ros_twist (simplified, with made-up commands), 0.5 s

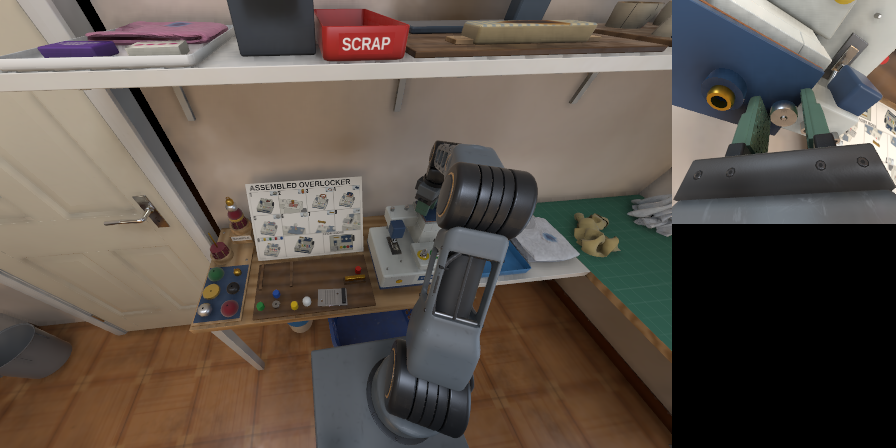R 518 -214 247, 0 0 -100, -60 80 0, 35. Base. Camera 19 155 749, 68 -10 -73, -14 -99 0

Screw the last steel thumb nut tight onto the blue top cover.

twist: {linear: {x: -0.027, y: 0.096, z: 0.067}, angular: {x: 0.00, y: 0.00, z: 0.30}}
gripper: {position: 0.035}
cmd_vel: {linear: {x: 0.000, y: 0.000}, angular: {z: 0.000}}
